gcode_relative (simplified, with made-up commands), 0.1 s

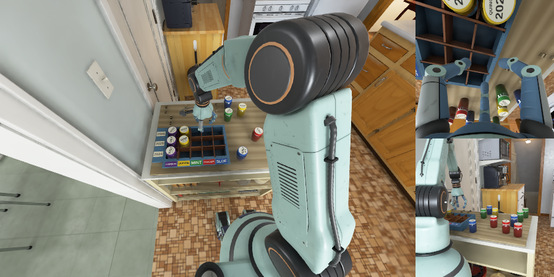R 475 196 129, 4 0 -100, 96 -27 4, 58, tips 0 -37 147, 32 19 147, -32 18 146. Base. Head -4 58. Camera 41 205 684, 53 -4 -85, -7 -100 0

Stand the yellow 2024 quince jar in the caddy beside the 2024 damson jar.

G91 G1 X12.2 Y-20.4 Z0.1 A-0.2 B0.5 C0.0 S58.0
